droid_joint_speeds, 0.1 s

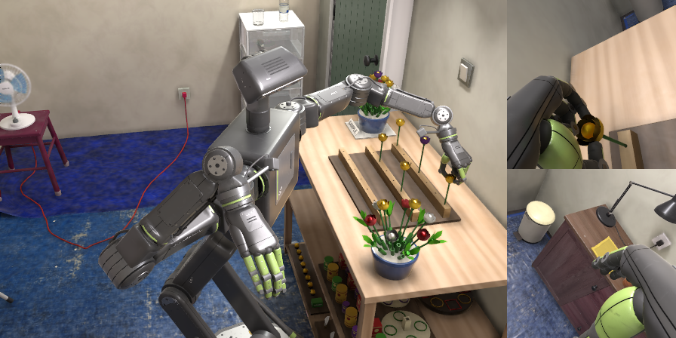R joints 92 112 -32 128 -82 113 -132, 200 -459 434, -1 -1 -100, 82 -57 0, 96, tips 15 -12 123, 21 106 124, 4 106 125, -13 107 122, -28 104 102. L joints 95 66 -109 66 128 -52 -55, 541 448 151, -1 0 -100, -76 65 1, 15, tips 17 -25 106, 17 -67 108, 6 -44 68, -9 -40 61, -21 -39 56. Torso joints 448. Base. Camera 472 -1177 1149, -31 79 -53, 93 36 -2

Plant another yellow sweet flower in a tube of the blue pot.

[0.00, 0.00, 0.00, 0.00, 0.00, 0.00, 0.00, 0.00, 0.000, 0.000, 0.000, 0.000, 0.000, 0.000, 0.000, 0.000, 0.000, 0.000, 0.000, 0.000, 0.000, 0.000, 0.000, 0.06, 0.02, 0.02, 0.02, -0.05, -0.06, 0.06, 0.87, 0.010, 0.018, 0.009, 0.000, 0.000, 0.000, 0.000, 0.000, 0.000, 0.000, 0.000, 0.000, 0.000, 0.000, 0.000, 0.000, 0.000, 0.000, 0.00]
